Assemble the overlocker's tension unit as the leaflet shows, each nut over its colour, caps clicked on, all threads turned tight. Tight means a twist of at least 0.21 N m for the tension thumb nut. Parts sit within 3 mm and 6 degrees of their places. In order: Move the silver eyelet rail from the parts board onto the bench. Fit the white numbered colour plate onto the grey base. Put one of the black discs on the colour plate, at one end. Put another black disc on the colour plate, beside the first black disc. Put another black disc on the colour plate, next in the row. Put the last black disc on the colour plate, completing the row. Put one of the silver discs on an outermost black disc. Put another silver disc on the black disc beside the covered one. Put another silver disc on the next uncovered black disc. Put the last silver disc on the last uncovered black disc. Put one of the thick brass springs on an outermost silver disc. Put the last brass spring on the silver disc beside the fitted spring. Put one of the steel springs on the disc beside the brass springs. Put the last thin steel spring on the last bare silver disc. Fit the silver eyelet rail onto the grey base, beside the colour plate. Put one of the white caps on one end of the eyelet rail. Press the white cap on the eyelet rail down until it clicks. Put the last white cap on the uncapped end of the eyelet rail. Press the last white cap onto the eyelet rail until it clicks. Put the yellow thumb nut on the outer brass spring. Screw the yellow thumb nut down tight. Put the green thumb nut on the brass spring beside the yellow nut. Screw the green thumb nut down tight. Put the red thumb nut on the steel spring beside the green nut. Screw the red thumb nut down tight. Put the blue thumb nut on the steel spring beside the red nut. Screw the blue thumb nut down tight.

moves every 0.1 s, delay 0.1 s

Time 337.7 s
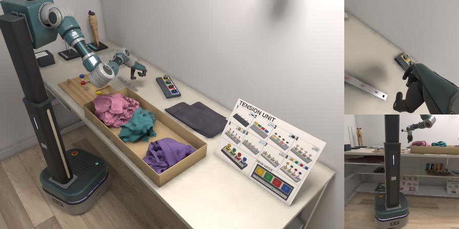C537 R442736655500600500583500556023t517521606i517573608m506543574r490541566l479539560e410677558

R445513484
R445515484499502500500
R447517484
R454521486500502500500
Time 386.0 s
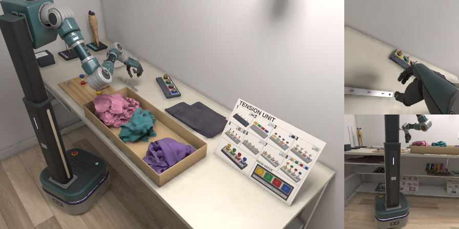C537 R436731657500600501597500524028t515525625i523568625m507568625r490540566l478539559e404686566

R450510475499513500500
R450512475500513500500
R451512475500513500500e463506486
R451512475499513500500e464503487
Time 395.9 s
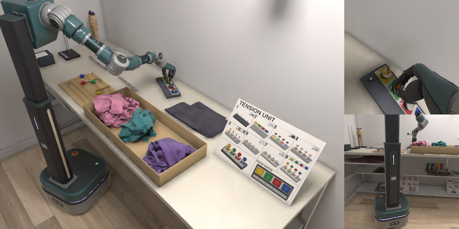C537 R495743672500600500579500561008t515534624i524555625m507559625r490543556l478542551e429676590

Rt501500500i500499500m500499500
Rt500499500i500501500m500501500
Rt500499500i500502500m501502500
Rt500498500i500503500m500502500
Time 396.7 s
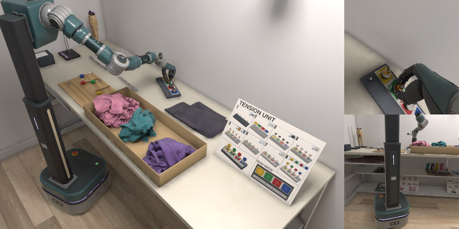C537 R495743672500600500579500561023t515527625i524564625m507566626r490542559l479540553e429676590

hold
Rm499500500r500500504l500499503
Rr500500502l500500502
R498493499i500501500m500501500r500500502l500500502
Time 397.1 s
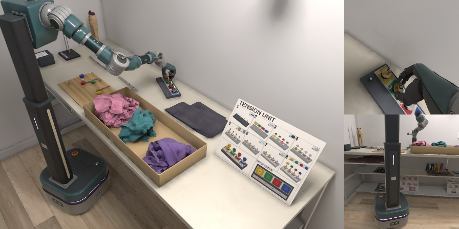C537 R495743672500600500579500561025t515527625i524566625m506567625r490541564l479539558e429676590

R498484499
R493475500500499500500
R483472501500498500500r500499501
R470475502500496500500
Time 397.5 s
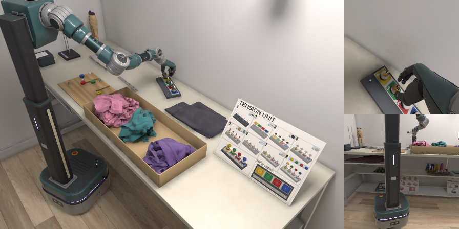C537 R492735672500600500578500562026t515527625i524567625m507567625r490541565l478539559e430673586

R457482503500494500500
R447491505500493501500
R443497505500493501500
R443499505500493501500
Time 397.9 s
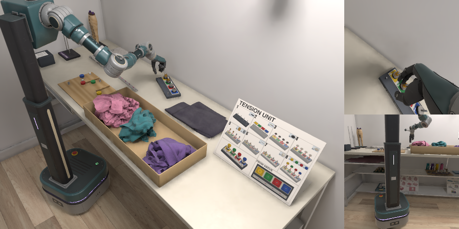C537 R473730674500600500573500569026t515527625i524567625m507568625r490540566l478539559e427673578

R442500505500493500500
R442500505500493500500
R442500505500492501500
R443500505500492501500
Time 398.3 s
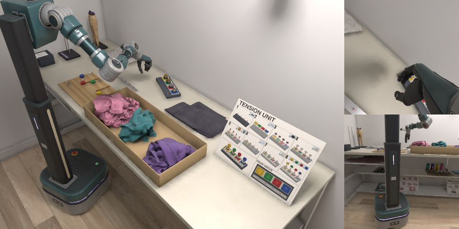C537 R449730676500600500565500576026t515527625i524567625m507568625r490540566l478539559e422677574

R443501505500493500500
R442503504500493500500e487511499
R443505504500493500500
R443508504500492500500
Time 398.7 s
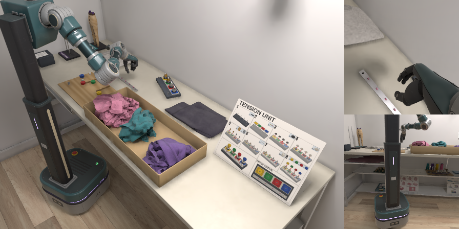C537 R427732678501600500557499582026t515527625i524567625m507568625r490540566l478539559e416682574

R443510505500492501500
R443510505500493501500
R444510505500493500500
R444511504500493500500
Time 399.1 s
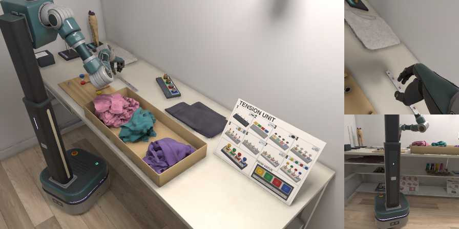C537 R404736680500600500548500588026t515527625i524567625m507568625r490540566l478539559e407689576

R444512505500492500500
R448514504500493500500e478513507
R455516503500494500500
R468517502500496500500
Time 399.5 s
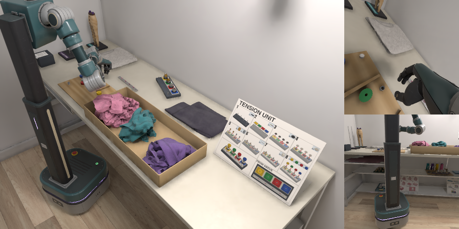C537 R383741682500600500540500592026t515527625i524567625m507568625r490540566l478539559e397695579

R481517501
R492513500
hold
hold
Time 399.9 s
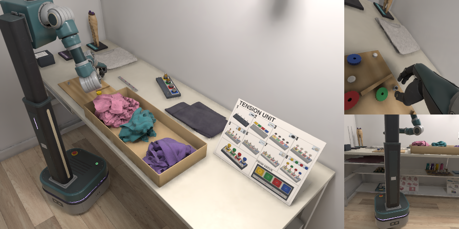C537 R378747682500600500538500593026t515527625i524567625m507568625r490540566l478539559e393697579

hold
hold
hold
R500500501
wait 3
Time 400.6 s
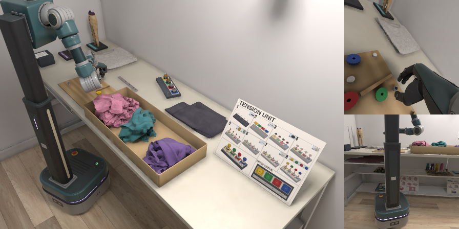C537 R379747682500600500538500593026t515527625i524567625m507568625r490540566l478539559e393697579

R498505500
R497511500
R497514500
R498512500
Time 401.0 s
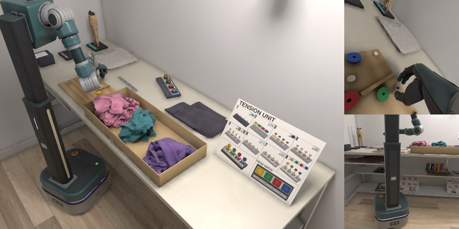C537 R378750683500600500538500593026t515527625i524567625m507568625r490540566l478539559e392697579

R499508499
hold
hold
Rt500504500i500498500m500498500
Rt500506500i500496500m500495500
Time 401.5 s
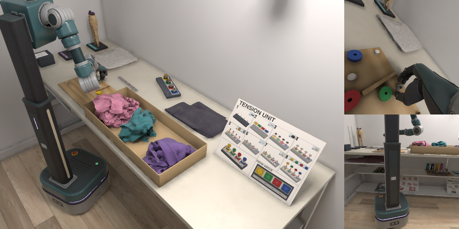C537 R378752682500600500538500593025t515527625i524567625m507567625r490540566l478539559e392697579

Ri500496500
Rt500507499i500495500m500495500
Rt500506499i500495500m500495500
Rt500506499i500495500m500495500
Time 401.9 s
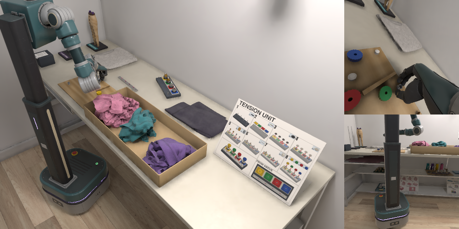C537 R378752682500600500538500593013t515533624i524561625m507561625r490540566l478539559e392697579

Rt500504500i499495500m500495500
Rt500503500i499495500m500495500
Rt500498500m499500500
Rt500504499i500498499m499498499
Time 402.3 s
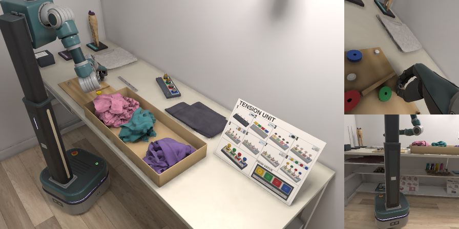C537 R378752683500600500538500593008t515535625i524557626m507557626r490540566l478539559e392697579

Rt501510497i499497498m499497498r500501498l500500498
Rt502514496i499496498m500495498r500500497l501500497
Rt502512496r500500497
Ri499494498m500495497r500500497l501501497
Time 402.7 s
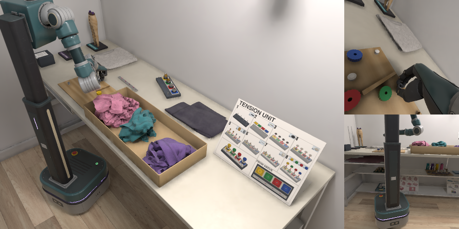C537 R378752682500600500538500593005t515537624i524558625m506557625r490540563l479539557e392697579

Rr500500497
Rt501510497m500495498r500500497l500501498
Rr500500497l500500498
R499499500
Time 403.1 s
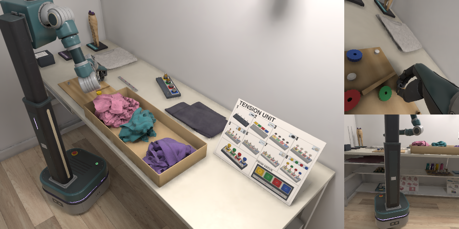C537 R378752682500600500538500593005t515537624i524557625m506556625r490540560l479540554e392697579

R500490500r500501497l500501498
R503480500
R513471498500502500500
R525470495500504500500r499501499l500501499
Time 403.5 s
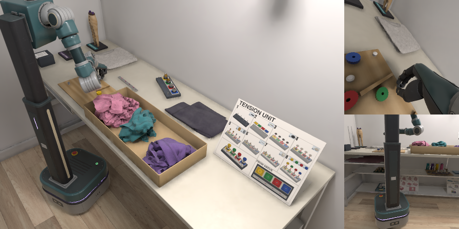C537 R380745682500600500539500592005t515537624i524557625m506556625r490541557l479541552e394696579

R539474492500506500500e527486492
R548481490500507500500
R553486489500508500500r500501499
R554489488499509500500
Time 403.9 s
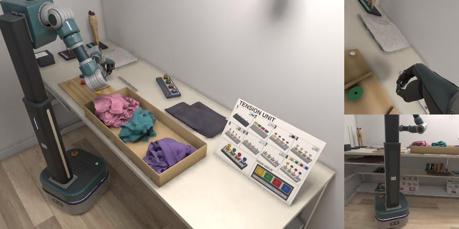C537 R399737678500600500548500588005t515537624i524557625m506556625r490542556l478542551e405690574

R554489489499509500500
R554489489500508499500
R555490489500508499500
R555491488500509499500e523476490
